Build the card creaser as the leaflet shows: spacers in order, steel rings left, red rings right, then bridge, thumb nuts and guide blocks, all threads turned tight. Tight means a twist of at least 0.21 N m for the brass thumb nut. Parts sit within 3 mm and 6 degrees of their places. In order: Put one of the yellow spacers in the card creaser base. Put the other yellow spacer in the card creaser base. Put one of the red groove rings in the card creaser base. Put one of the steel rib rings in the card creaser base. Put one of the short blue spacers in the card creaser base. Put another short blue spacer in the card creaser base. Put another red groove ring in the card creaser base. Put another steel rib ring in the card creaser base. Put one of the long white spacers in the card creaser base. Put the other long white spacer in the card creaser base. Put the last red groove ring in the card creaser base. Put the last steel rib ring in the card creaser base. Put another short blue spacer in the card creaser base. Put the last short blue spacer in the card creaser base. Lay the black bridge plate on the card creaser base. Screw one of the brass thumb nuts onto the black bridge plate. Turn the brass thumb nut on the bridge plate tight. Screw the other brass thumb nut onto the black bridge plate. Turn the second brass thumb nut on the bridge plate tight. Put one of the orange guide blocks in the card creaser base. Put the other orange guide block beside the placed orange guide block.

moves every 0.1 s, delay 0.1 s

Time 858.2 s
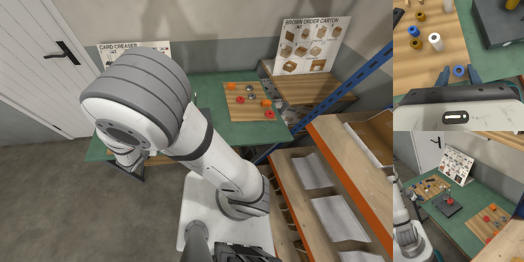C559 R442657323502577564600500496043e483530274

R500500500500500500461
hold
hold
hold
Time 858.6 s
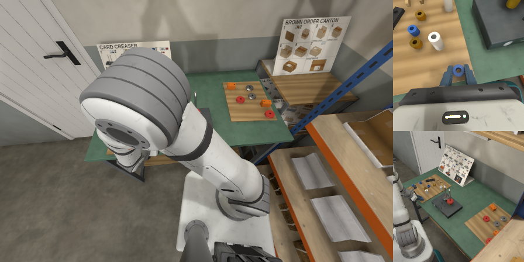C559 R442657323502577564600500497027e483530274

hold
hold
R500496500
R501490500
R504480503
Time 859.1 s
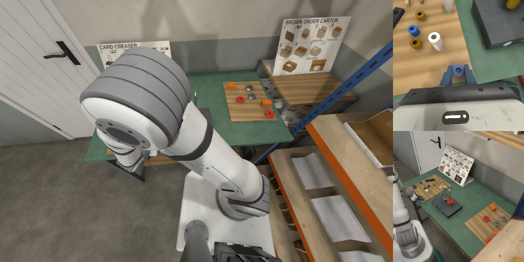C559 R443656323502577564600500497027e485529274

R508472506
R515466512
R521462517
R526460520
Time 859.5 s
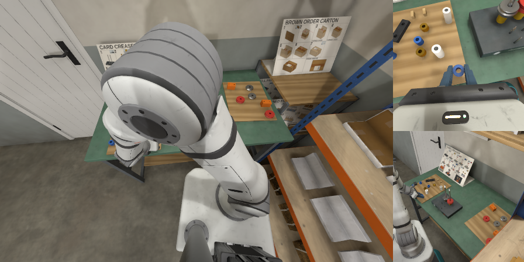C559 R447643327501577564600501497027e499521273

R528461521
R528463522
R529464523500501499500
R529464523
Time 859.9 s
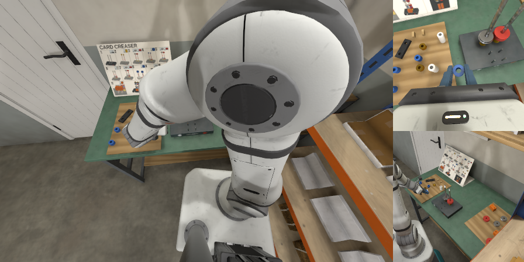C559 R458628335501577564600501497027e514516271

R529464523
R530466524
R532467525
R532469525
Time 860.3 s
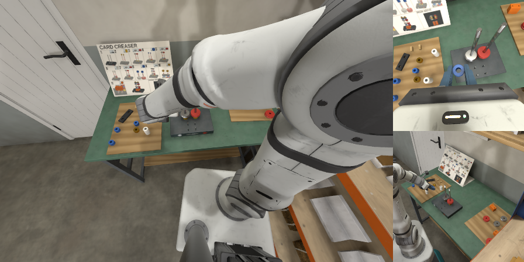C559 R471613346502577564600500497026e530512266

R532472525
R531479525
R530487523500500500500
R527496521
